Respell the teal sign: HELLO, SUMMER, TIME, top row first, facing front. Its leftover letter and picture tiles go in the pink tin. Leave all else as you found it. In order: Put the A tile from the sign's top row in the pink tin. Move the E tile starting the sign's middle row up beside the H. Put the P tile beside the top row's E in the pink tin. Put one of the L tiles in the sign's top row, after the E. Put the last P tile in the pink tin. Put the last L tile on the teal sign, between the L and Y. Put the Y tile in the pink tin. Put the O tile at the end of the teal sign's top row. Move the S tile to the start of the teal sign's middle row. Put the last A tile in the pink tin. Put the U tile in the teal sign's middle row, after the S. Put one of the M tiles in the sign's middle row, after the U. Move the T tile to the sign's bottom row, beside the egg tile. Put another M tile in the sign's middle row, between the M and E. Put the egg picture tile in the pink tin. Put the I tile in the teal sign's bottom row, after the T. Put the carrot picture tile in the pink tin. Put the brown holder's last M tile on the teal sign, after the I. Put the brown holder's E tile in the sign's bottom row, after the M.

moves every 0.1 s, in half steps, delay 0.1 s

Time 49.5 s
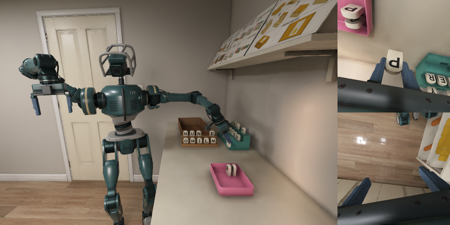C512 R375533416500600500595500532110e318482465 L591593463546589498505500600035e554535541

L453520383
L454524385
L456524390
L462522401
L471520419
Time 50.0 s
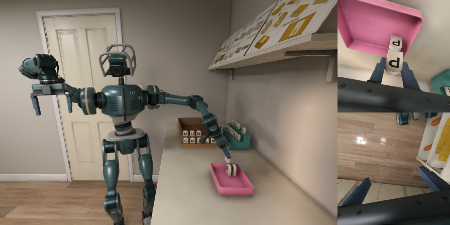C512 R375533416500600500595500532110e318482465 L578599432546589498504499600035e550540509

L479516441
L489508470
hold
hold
hold
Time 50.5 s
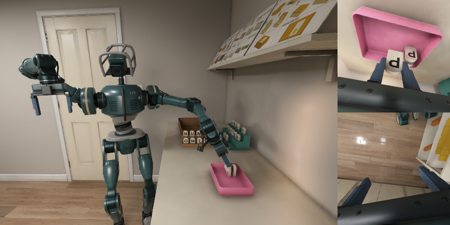C512 R375533416500600500595500532110e318482465 L574602421547588498505500600035e543542496

L500514500
L502530499
L503546501
L501554502
L498552501
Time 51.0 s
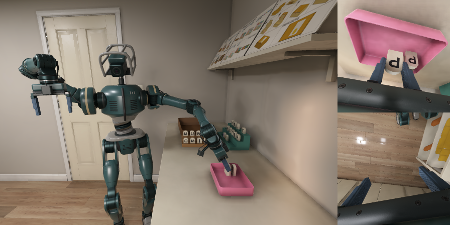C512 R375533416500600500595500532110e318482465 L574610421547588498505500600035e542545495

L500540500
L500526500
L500516500
hold
hold
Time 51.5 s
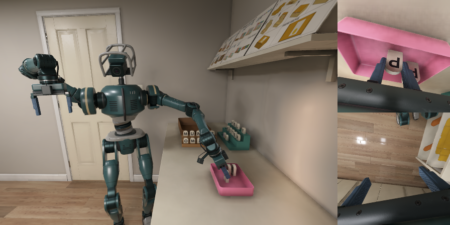C512 R375533416500600500595500532110e318482465 L574618421547588498505500600035e541549494

L500502500
hold
L500502500500500500510
L500502500500500500506
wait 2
L500498500
L496488500
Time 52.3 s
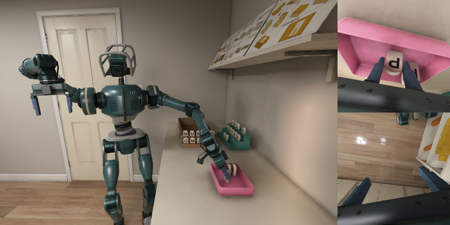C512 R375533416500600500595500532110e318482465 L574618421547588498505500600041e540549494

L489476501
L482464500
L478458504500498500500
L479458529500490500500
L483462560500478500500
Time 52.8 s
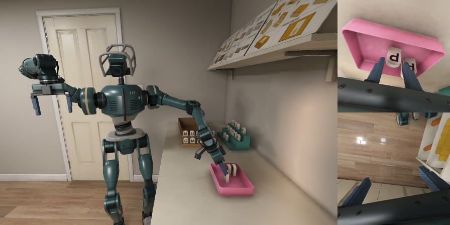C512 R375533416500600500595500532110e318482465 L570611422547588498504500600041e542546496

L491470589499464503500
L495480612499452503500
L499488628501444502500
L503494635501438502500
L503500637499436503500
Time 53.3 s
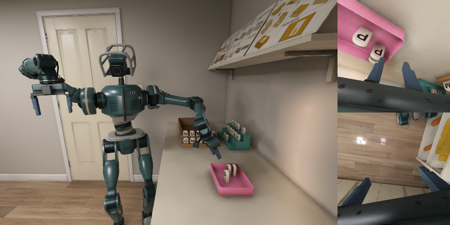C512 R375533416500600500595500532110e318482465 L568603448544589513469501595041e551542513

L503504637499436503500
L506506638499434503500
L507508635499434503500
L507508635501434502500
L508508632501436502500
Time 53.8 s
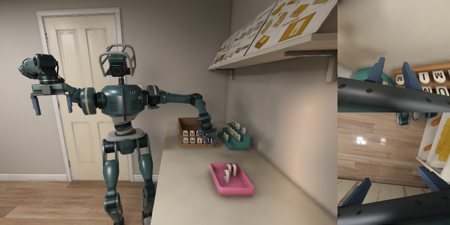C512 R375533416500600500595500532110e318482465 L570604485527590534420502560041e554538539

L507510626499442503500
L506510615499450503500
L504508594501460502500
L505506569501472502500
L504502536500486500500
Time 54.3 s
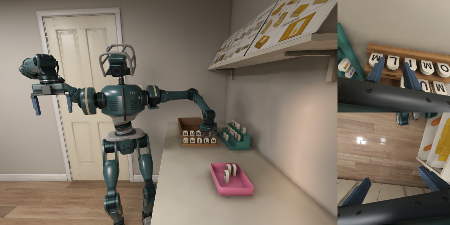C512 R375533416500600500595500532110e318482465 L572607518506590542401500512041e550530561

L502500513500496500500
Le502508504
hold
hold
hold
